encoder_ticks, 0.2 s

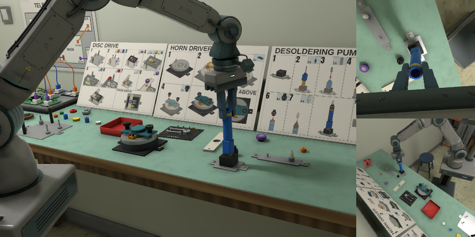R joints 75 37 15 83 -10 62 -105, 311 -522 159, 1 0 -100, -74 67 0, 24. Torso joints 533. Base. Camera -769 -611 518, 93 19 -32, 18 -98 -8
2896,2467,2224,2991,1934,2749,854,24,533,0,0,2048

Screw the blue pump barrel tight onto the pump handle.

2842,2460,2142,2993,1989,2741,1155,16,533,0,0,2048
